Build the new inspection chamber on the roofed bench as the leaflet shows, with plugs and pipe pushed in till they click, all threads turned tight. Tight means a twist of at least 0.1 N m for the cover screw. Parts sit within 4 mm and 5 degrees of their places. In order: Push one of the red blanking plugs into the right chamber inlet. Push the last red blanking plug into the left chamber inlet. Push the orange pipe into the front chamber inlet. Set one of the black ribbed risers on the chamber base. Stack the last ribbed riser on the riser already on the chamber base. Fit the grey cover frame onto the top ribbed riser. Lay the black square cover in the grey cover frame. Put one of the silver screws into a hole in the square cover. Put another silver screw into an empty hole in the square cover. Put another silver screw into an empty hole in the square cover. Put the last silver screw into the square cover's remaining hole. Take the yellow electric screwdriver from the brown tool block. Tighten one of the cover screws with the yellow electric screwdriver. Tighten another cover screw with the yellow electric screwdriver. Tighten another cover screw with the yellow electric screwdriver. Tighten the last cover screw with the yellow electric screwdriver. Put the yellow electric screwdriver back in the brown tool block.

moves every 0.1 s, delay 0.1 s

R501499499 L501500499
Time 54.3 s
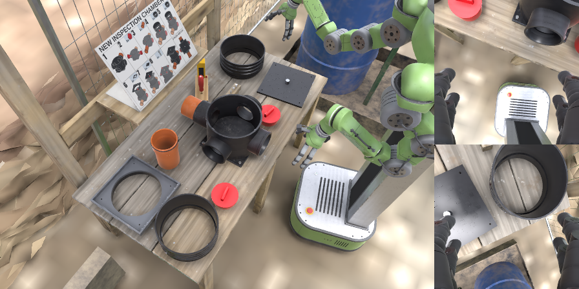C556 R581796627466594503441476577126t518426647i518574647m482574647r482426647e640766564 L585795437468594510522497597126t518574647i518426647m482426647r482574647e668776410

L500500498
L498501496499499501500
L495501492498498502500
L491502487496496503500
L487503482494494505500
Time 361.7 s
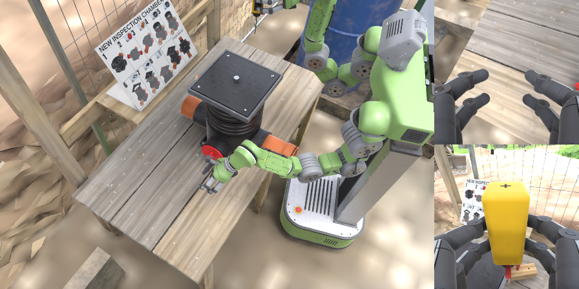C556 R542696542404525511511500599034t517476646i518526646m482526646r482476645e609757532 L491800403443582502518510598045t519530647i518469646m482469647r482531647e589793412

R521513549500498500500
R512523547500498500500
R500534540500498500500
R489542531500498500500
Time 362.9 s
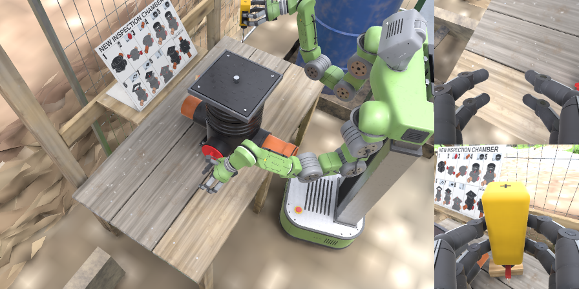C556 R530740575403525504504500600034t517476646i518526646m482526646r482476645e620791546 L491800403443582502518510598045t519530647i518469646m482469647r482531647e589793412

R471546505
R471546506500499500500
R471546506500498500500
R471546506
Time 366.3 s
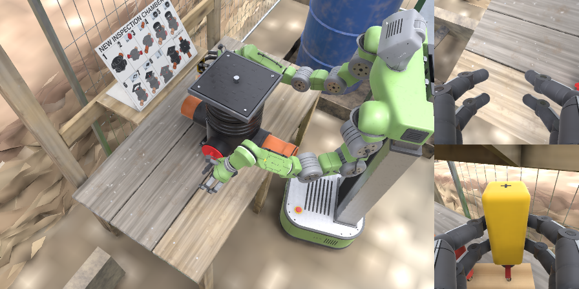C556 R481818583403525496496500600034t518476646i518526646m482526646r482476645e607807545 L491800403443582502518510598045t519530647i518469646m482469647r482531647e589793412

hold
hold
R501505500
R501513500
R502518500
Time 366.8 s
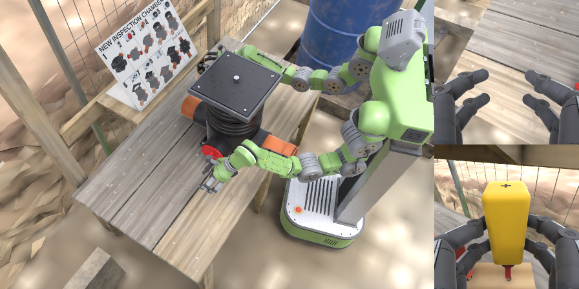C556 R480819583403525497496500600034t518476646i518526646m482526646r482476645e607807545 L491800403443582502518510598045t519530647i518469646m482469647r482531647e589793412

R502518499
R502516499
R501514499t500531487i500455474m500455475r499542478
R501508500t500511497i500482495m500482495r500516496
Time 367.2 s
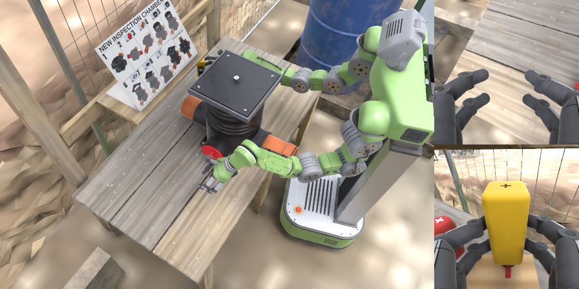C556 R481827583403525497496500600035t518476646i518526646m482526646r482476645e607809544 L491800403443582502518510598045t519530647i518469646m482469647r482531647e589793412

Rt500499500i500500501m500500501r500500501
Rt500499500i500501500m500501500r500499500
Rt500499500i500501500m500501500
Rt500499499i500501499m500501499r500499499
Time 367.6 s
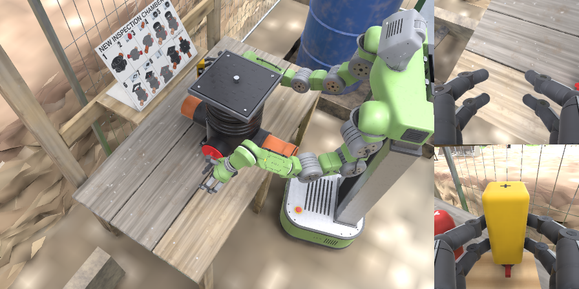C556 R481829583403525497496500600041t518472647i518529647m482529647r482473646e607809545 L491800403443582502518510598045t519530647i518469646m482469647r482531647e589793412

Rt500495500i500505500m500505500r500495500
Rt500488500i500512500m500512500r500488500
Rt500488500m500512500r500487500
Ri500507500m500507500r500491500
Rr500496500
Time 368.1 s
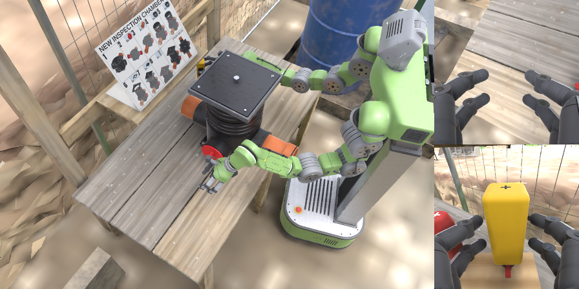C556 R481828583403525497496500600062t518461646i518539647m482539646r482462646e607809545 L491800403443582502518510598045t519530647i518469646m482469647r482531647e589793412

hold
R503499499
R509497500
R518494500
R526492501
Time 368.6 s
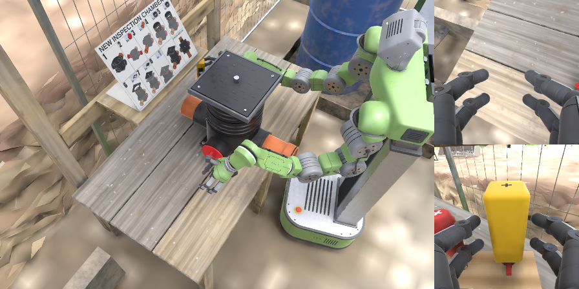C556 R482828583403525497496500600065t518459646i518540647m482540646r482460646e608810544 L491800403443582502518510598045t519530647i518469646m482469647r482531647e589793412

R531491501
R532489501
R531486501
R531481501
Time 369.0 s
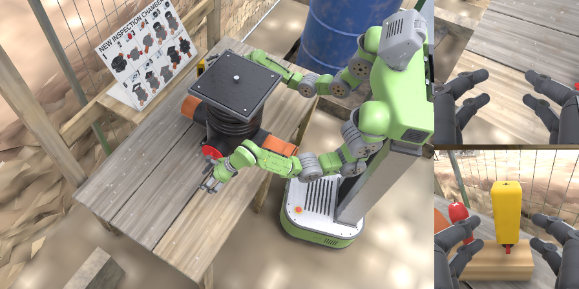C556 R494825584403525497497500600065t518459646i518540647m482540646r482460646e617815541 L491800403443582502518510598045t519530647i518469646m482469647r482531647e589793412

R531476501
R530474501
R526476501
R519481501
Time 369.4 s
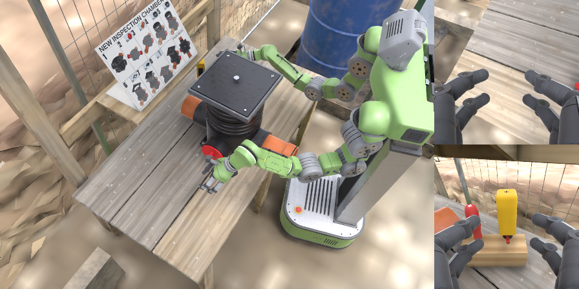C556 R506816584403525497497500600065t518459646i518540647m482540646r482460646e625818539 L491800403443582502518510598045t519530647i518469646m482469647r482531647e589793412

R513486500
R507492500
R503497500
hold
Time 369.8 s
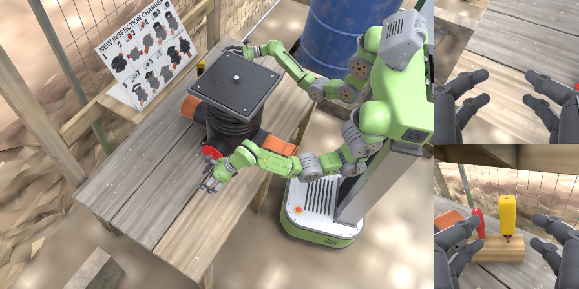C556 R512811584403525497497500600065t518459646i518540647m482540646r482460646e628818538 L491800403443582502518510598045t519530647i518469646m482469647r482531647e589793412

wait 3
R501500500
hold
R501500500
hold
hold
R501498500 L501498500
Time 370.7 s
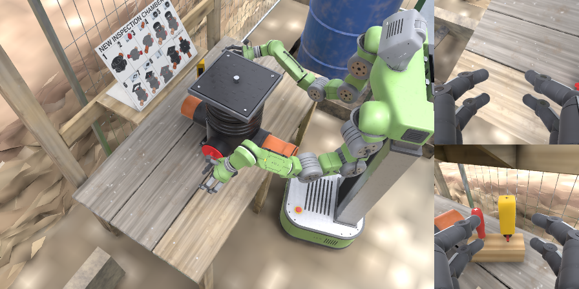C556 R512811585403525497496500600065t518459646i518540647m482540646r482460646e628818538 L491800403443582502518510598045t519530647i518469646m482469647r482531647e589793412

R501494500e499496501 L501494500e499495500
R501489500e499490501 L501488500e499489500
R501483499e499484500 L501483500e499483500
R501478499e499480501 L501479499e499480500
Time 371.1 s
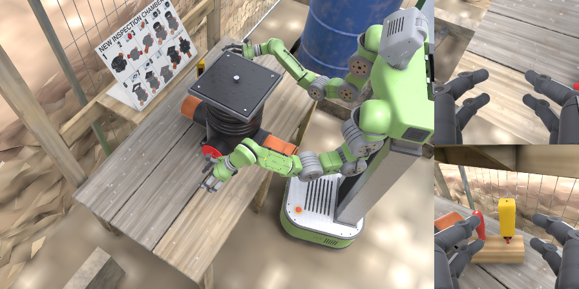C556 R512808585403525497496500600065t518459646i518540647m482540646r482460646e628816538 L491797403443582502518510598045t519530647i518469646m482469647r482531647e589791412

R501475499e498478501 L501475499e498478500
R501475500e498478501 L501475500e498477500
R501478500e499479501 L501478500e499478500
R501479500e499479501 L501480500e499480500
